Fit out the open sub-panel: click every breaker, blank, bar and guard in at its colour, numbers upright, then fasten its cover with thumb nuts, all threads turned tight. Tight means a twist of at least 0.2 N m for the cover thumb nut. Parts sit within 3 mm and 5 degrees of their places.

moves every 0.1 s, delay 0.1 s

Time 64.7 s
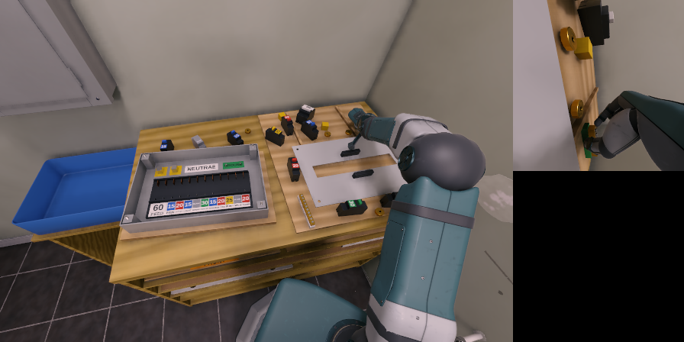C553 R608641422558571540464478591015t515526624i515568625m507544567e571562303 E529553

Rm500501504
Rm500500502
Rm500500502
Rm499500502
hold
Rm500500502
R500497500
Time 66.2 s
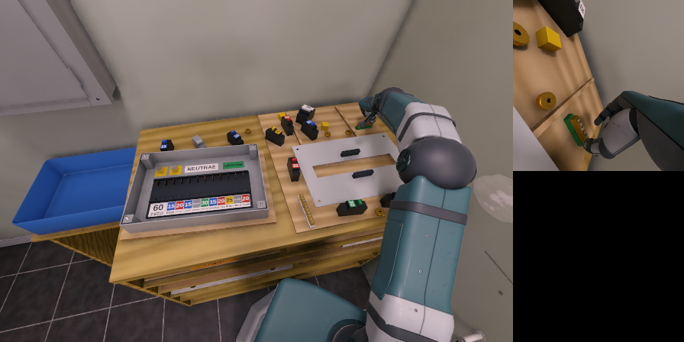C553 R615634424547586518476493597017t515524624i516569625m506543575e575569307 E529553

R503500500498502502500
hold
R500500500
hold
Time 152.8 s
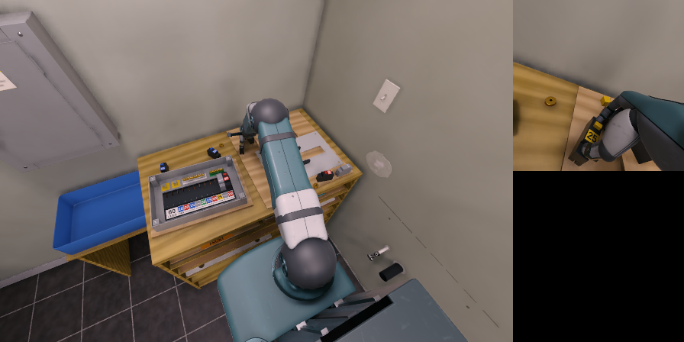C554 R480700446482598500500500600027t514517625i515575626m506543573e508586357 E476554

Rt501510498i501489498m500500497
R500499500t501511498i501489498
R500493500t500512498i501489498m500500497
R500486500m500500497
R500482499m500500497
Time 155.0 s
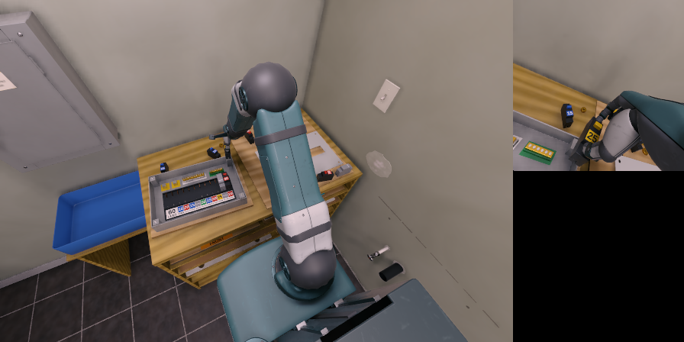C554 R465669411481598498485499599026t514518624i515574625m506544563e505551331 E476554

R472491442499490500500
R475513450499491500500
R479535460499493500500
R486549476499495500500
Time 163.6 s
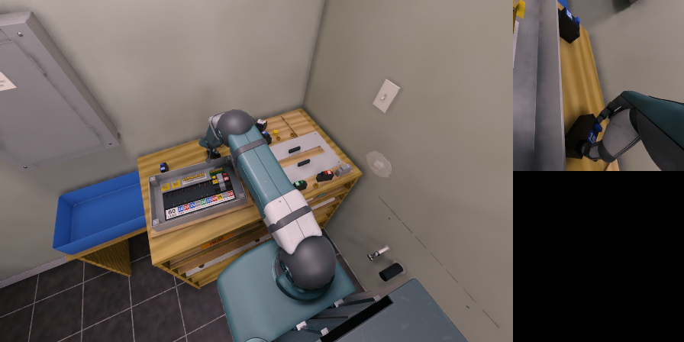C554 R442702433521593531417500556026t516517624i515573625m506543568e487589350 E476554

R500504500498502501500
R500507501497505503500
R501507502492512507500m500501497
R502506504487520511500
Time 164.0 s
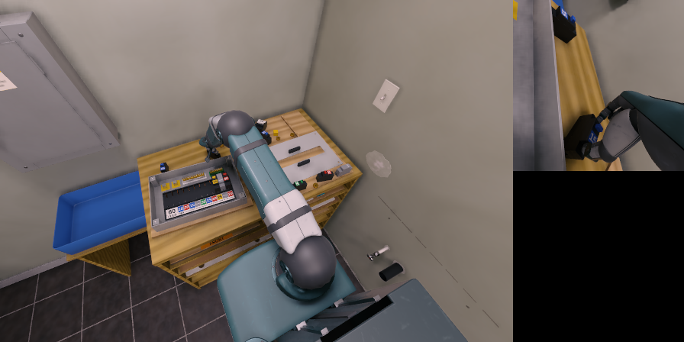C554 R441703434520594528419499559026t514517624i515573625m506543566e487590350 E476554

R503506504485526514500
R505506503486528516500t506512499m500501499
R506506502488529518500
R506506501490529519500
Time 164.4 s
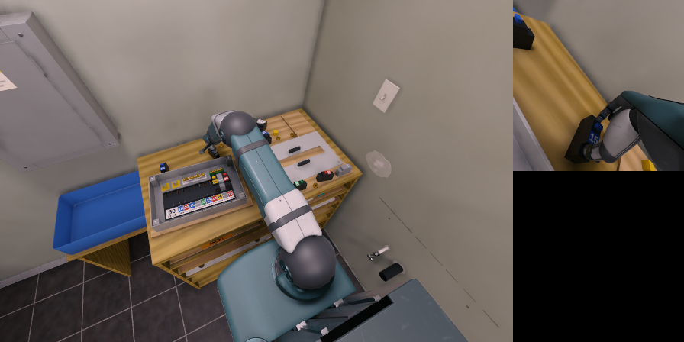C554 R442703434504600503448499585027t511517624i516573625m506545563e488592352 E476554

R505506500492529520500
R506507500494527520500
R505507499496521516500t507512499i500491499
R504507499498514511500t505509499i500493499
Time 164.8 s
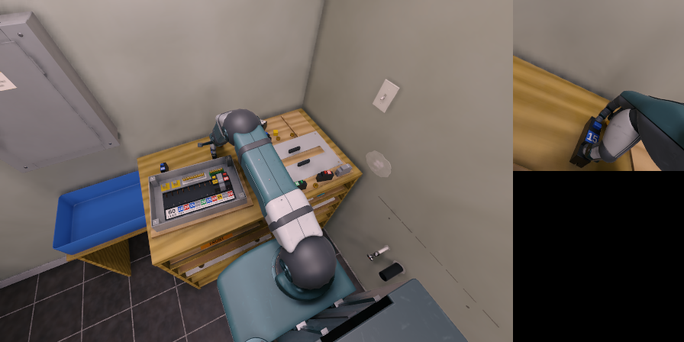C554 R442703435476597497485499599027t513517624i516573625m506545563e490591352 E476554

R502504499499507506500t501503500i500497500
R501501500t498498500i500501500
R500500500t498496500i501502500
Ri500502500
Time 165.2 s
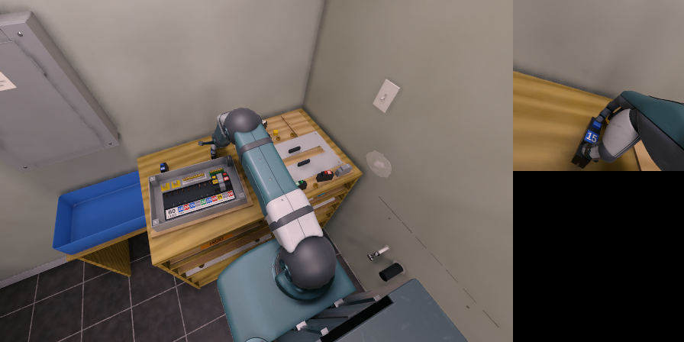C554 R443702434469595498493500600029t514516625i515575625m506545563e491590352 E476554

R499500500501497497500
R498499500501493495500t502506500i499495500m500499512
R498499500501494496500
Ri500495500m500499510
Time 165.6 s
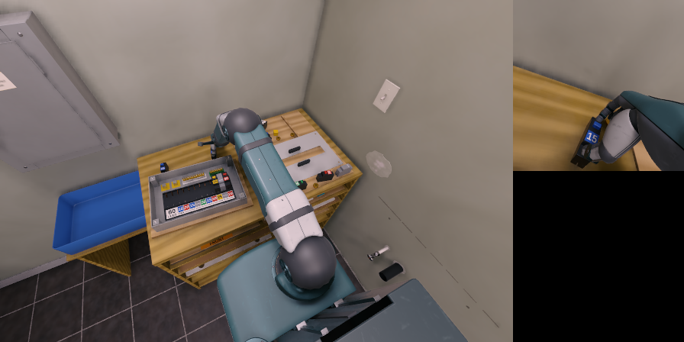C554 R442702434474596497488500599028t514516625i515575625m506544568e491590352 E476554

R500500500500500500500t501503500i501497500m500500503
Rt500507499i501493499m500500498
Rt500511498i501489498m500500497
R500498500m500500497
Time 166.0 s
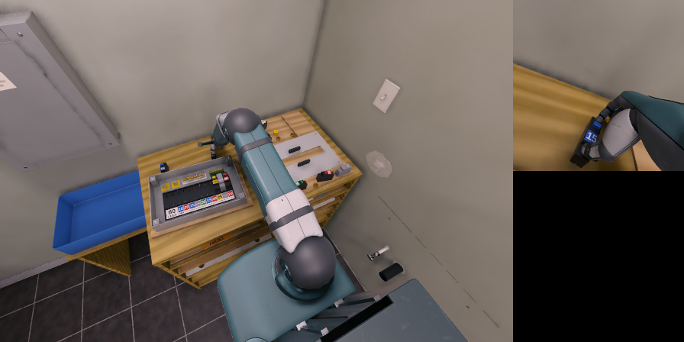C554 R442702434474597497487500599027t515517625i515574626m506543574e491590352 E476554

R500493500t500512498i501488498m500500497
R500486500t501512498m500500497
R500482500m500500497
R501482500m500500497
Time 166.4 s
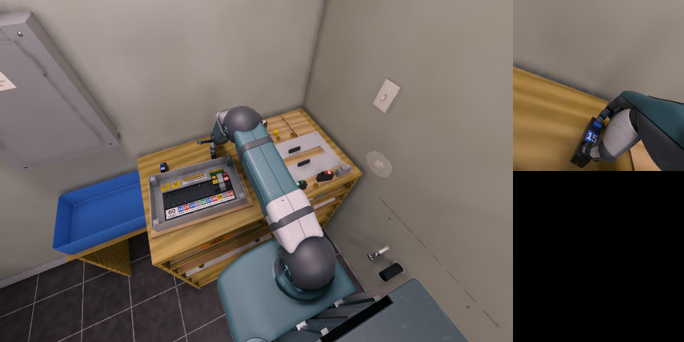C554 R442700434474597497487500599026t514518624i515574626m506544570e491588351 E476554

R500488500
Rm500500497
hold
Rm500500497
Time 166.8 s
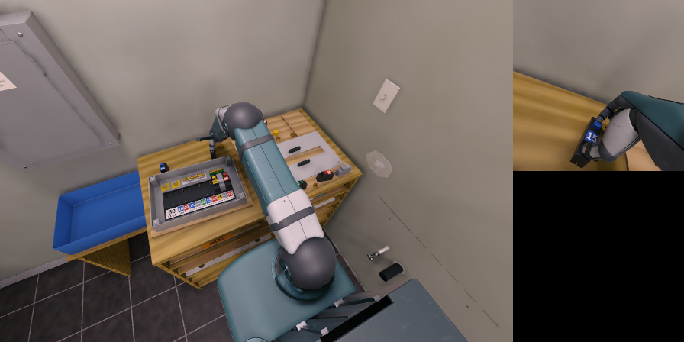C554 R442695434474597497487500599026t514518624i515574626m506544567e492584350 E476554

R501498500
R501492499
R500484497m500501499
R499472486500499500500
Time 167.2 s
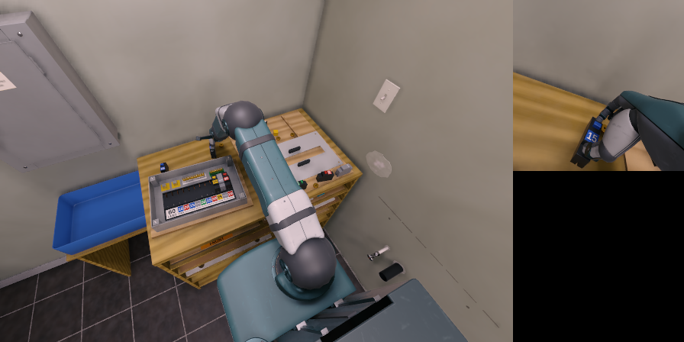C554 R443693434474597497487500599026t514518624i515574626m506544564e492583350 E476554

R499464473500498500500
R499467456499497500500
R499476443499496500500
R498485436499495500500
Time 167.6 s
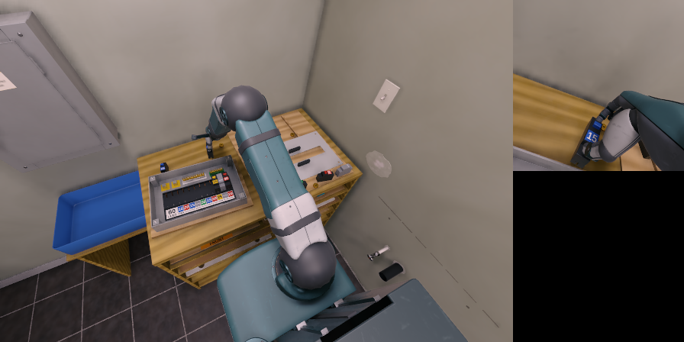C554 R442680420474596496484500599026t514518624i515574626m506545563e493569342 E476554

R497492434499495501500
R497498433499494501500
R497504435499493500500
R497516445499494500500
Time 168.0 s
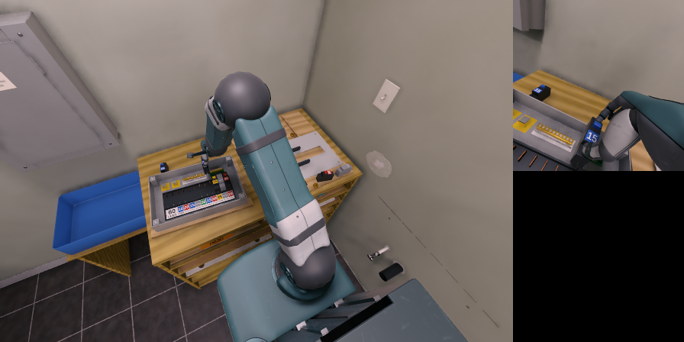C554 R442677396473596494477499597026t514518624i515574626m506545563e494555330 E476554

R497527457499495500500
R497529475
R498521490499499500500t500511499
R499511497
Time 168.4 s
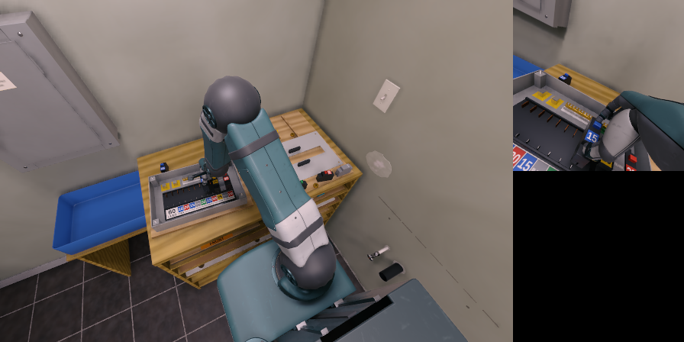C554 R442686378473596492470500596026t514518624i515574626m506545563e490556328 E476554

hold
hold
hold
R499504500
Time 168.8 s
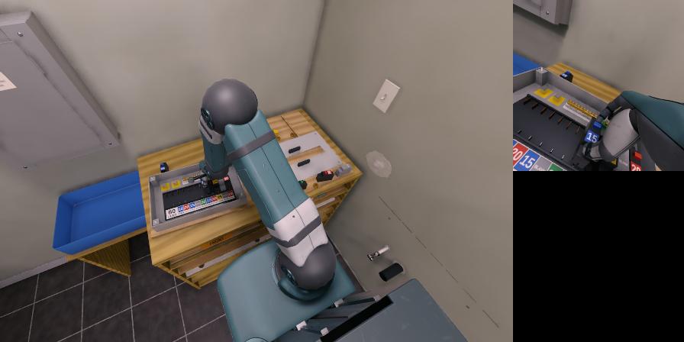C554 R441689378473596491470501595026t513518625i515574626m506545563e488558329 E476554

R499509500499501501500
R500511500
R500510500
R500506500
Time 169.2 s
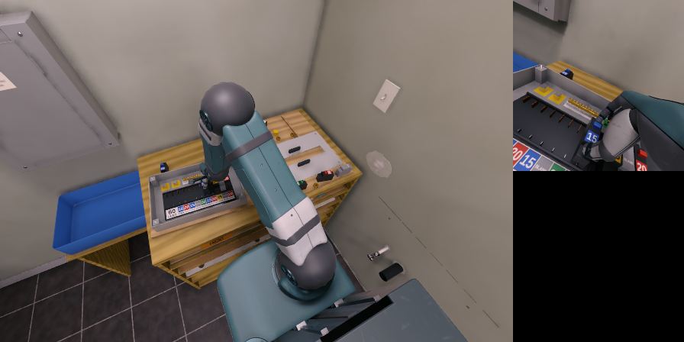C554 R441692378472596491471501596026t513518625i515574626m506545563e487560330 E476554

hold
hold
R500507499
R500512499
R500514499
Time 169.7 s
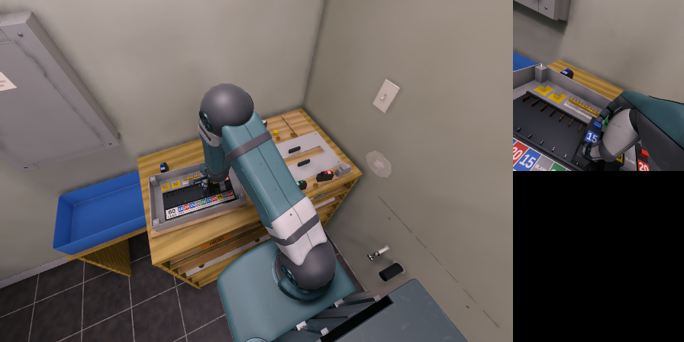C554 R441693378472596491471501596026t513518625i515573625m506545563e486562331 E476554

R500516499t502513498
hold
hold
R501507499
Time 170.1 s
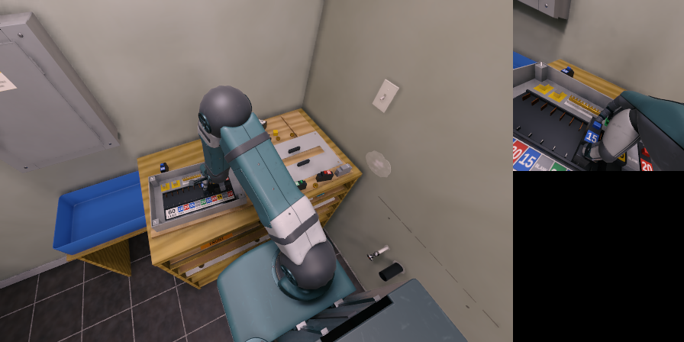C554 R440695378472596491471501596027t514517624i515573625m506545563e485563333 E476554

R501503499
R501502499
R501501499
hold
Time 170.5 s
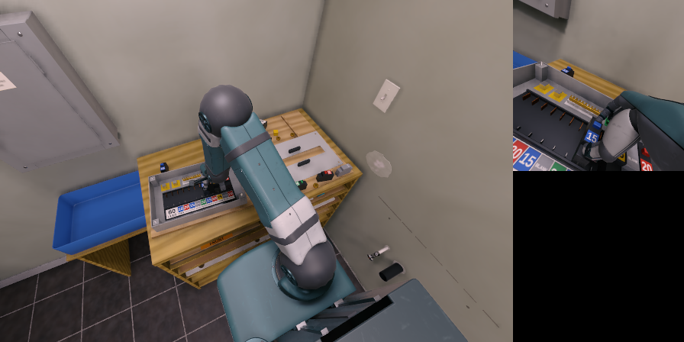C554 R441694378472596491471501596026t514518624i515573625m506545563e486562332 E476554

R500501500500500500500
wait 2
Rt501506499i501494499
Rt500501500i500499500
Rt500498500i500502500
Rt500496500i500504500
Rt500493500i500508500m500499503
Rt501493500i500508500m500500506
Rt501494500i500508500m500498507
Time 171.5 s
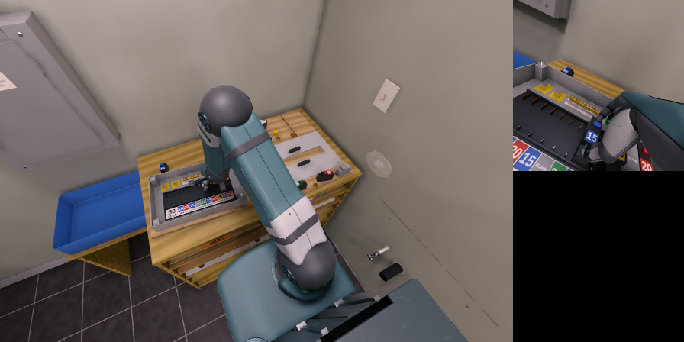C554 R441695378472596491471501596031t514515624i515577625m506544564e486562332 E476554

R500501500m500500506
Rt501501500m500500505
Rt500503500i500501500m500501504
Ri500498500
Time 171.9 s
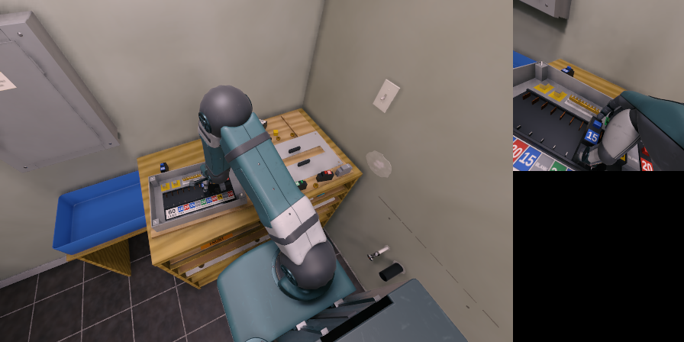C554 R441695378472596491471501596040t515509624i515584626m506543571e486563332 E476554

Ri500497500
Ri500499500
R500495500t500505500i500496500m500500499
R500487500t500509499i500493499m500500497
R510479501500503501500t500507500i500494500
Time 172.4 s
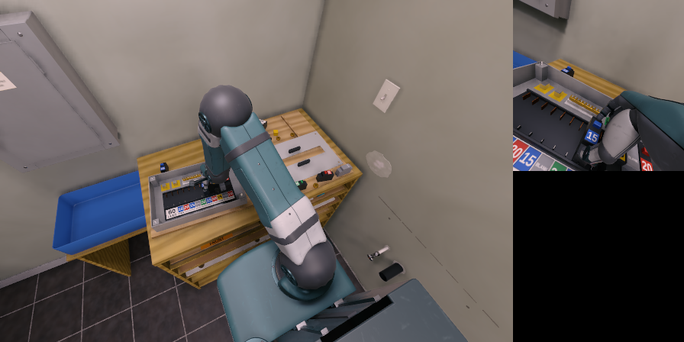C554 R441694378472596491471501596036t515512624i515582626m506544574e486562331 E476554

R529475502500508503500t500501500i500499500m500500499
R548480504500514505500t500494500i500505500m500500502
R563490505500518506500t500492500i500506500m500500503
R570500506501521506500
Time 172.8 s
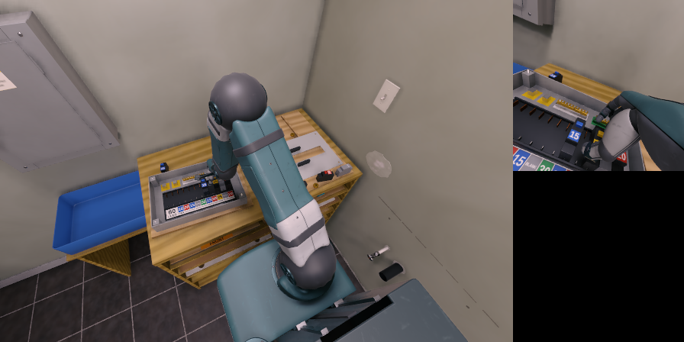C554 R448686378469595493479500598028t515518624i515578625m506544572e494554329 E476554

R573505506501523507500
R574506505501524507500
R575506503501524507500
R575506501502525506500
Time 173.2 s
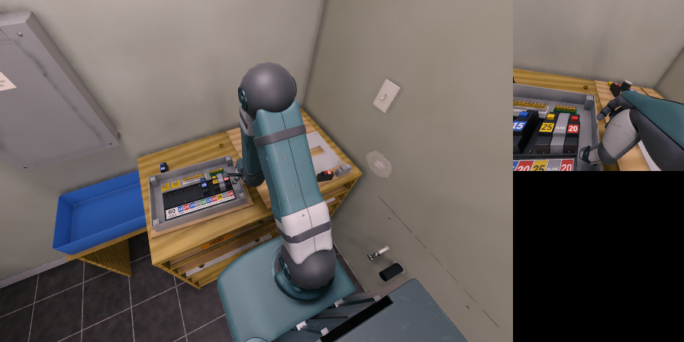C554 R480686381458591507514499599038t515511624i515583625m506544574e507553334 E476554

R575506500503525506500
R575506501503526506500
R575506504504526506500
R575506503504526506500
